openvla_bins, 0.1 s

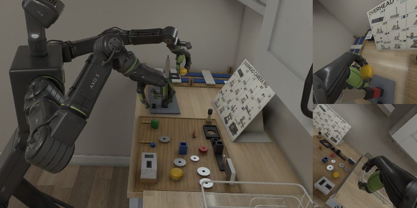R 0 -4 910, 12 87 49, 98 -19 10, 40, tips 15 19 124, 24 74 125, 6 74 125, -10 40 66, -22 39 60. L 132 -174 1554, -6 87 48, -68 32 -66, 42, tips 15 -18 124, 24 -75 126, 6 -76 125, -10 -42 56, -22 -42 51. Base. Camera 1667, 5 -89 -46

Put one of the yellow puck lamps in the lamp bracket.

128 128 128 128 128 128 107 128 128 128 128 128 128 128 128 128 128 128 128 128 128 128 127 121 145 129 120 124 72 128 128 128 128 128 128 128 128 128 128 128 128 128 128 128 128 128 128
